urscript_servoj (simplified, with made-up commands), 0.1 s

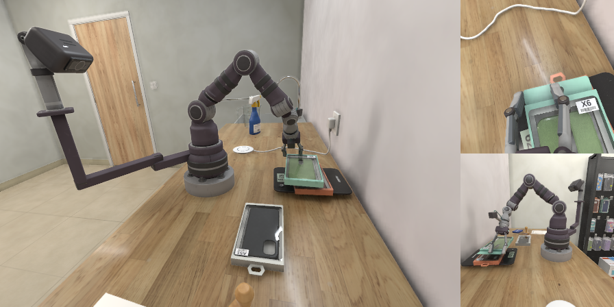R joints -30 44 6 108 -36 22 101, 134 266 989, -31 51 -80, 79 61 8, 40. Camera 573 -304 1260, -77 53 -35, 59 81 -7
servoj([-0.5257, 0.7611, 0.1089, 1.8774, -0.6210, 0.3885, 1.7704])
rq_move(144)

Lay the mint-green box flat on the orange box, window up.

servoj([-0.5789, 0.8745, 0.1412, 1.7067, -0.6071, 0.4552, 1.7753])
rq_move(175)
